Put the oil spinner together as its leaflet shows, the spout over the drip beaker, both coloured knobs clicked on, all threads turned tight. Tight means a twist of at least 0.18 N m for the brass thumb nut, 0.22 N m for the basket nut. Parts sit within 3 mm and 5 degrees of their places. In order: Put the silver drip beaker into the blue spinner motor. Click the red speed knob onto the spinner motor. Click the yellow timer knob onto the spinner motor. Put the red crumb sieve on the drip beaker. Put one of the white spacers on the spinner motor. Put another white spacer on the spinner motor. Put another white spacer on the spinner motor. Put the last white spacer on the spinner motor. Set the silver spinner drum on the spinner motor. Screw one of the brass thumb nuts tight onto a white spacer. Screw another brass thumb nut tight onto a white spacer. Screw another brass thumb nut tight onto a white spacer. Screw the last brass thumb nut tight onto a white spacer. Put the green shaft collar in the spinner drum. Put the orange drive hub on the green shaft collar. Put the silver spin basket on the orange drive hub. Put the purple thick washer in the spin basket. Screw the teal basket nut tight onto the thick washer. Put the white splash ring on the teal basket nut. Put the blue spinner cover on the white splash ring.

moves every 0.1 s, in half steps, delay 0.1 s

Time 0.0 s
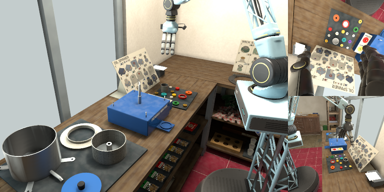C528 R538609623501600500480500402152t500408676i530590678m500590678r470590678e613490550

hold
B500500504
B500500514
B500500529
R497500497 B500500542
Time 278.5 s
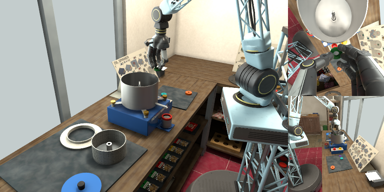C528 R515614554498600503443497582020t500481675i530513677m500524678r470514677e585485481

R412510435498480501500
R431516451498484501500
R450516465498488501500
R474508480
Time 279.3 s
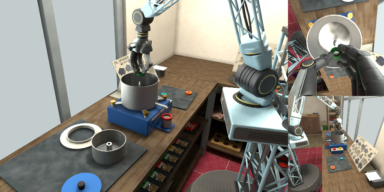C528 R494616539498600502429497570020t500481675i530513677m500524678r470514677e574490476

R491526480499500503500
R491532480
R495534489
R498546494e471516493
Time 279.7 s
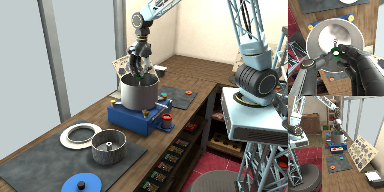C528 R492621536497600502429497570020t500481675i530513677m500524678r470514677e573490475

R497558499e463520494
R500564500e460520497
R501564502
R500564500
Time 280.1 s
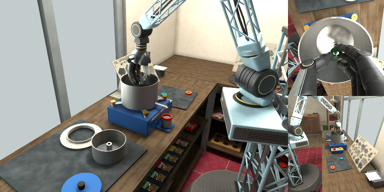C528 R492632535498600502429497570020t500481675i530513677m500524678r470514677e565494474

R500562500
R502546499
R502528499
R500510500
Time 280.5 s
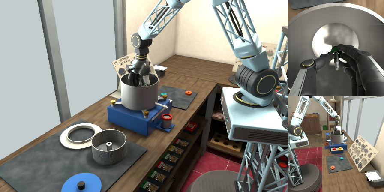C528 R492645535498600502429497570020t500481675i530513677m500524678r470514677e557499475

hold
R500500500
hold
hold
R500504500
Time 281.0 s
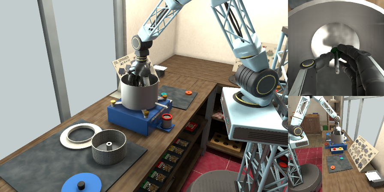C528 R492646535497600502429497570020t500481675i530513677m500524678r470514677e557499475

R500508500
R500512500
R500512500
R500512500
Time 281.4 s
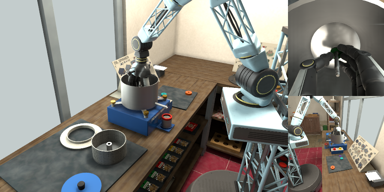C528 R492648535497600502429497570020t500481675i530513677m500524678r470514677e556500475

R500512500
hold
hold
R500500500
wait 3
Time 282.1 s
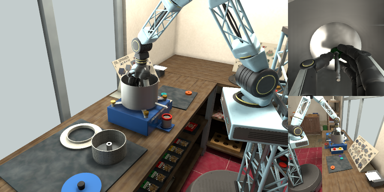C528 R492650535497600502429497570020t500481675i530513677m500525678r470514677e554500476

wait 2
R501500502500496500500t500503499i500501500m500495499r500501500
R501500502500492500500t500497500i500507501m500498499r500507501
R501500502500494500500t500491501i500513501m500502500r500512501
R500500500t500488501i500514501m500504500r500513501
Rt500488501m500505500
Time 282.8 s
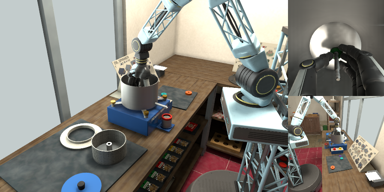C528 R492650535497600502427497568022t500479675i530519678m500524678r470520678e555500476

Rm500503500
Rt500497500
hold
R500496500t500501500
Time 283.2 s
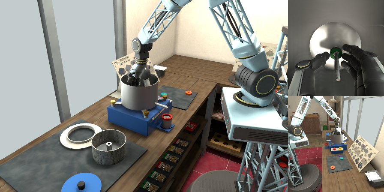C528 R492650535497600502426497568037t500468676i530528678m500528678r470528678e555500476

R500472500
R500444500
R500422500
R500412500
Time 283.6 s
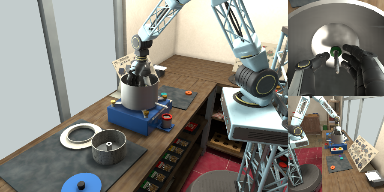C528 R492644535497600502426497568036t500469676i530528678m500528678r470528678e559498476

R500412500
R502418499t500499500i500501500m500501500r500501500
R503440503
R509462511e522490500
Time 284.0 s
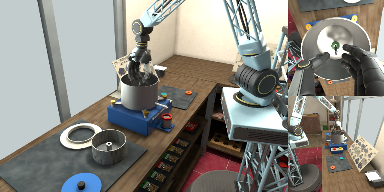C528 R492626535496600502427496568036t500469676i530528678m500528678r470529678e571491476

R526470530e520490507
R544470549
R566474570
R582484585
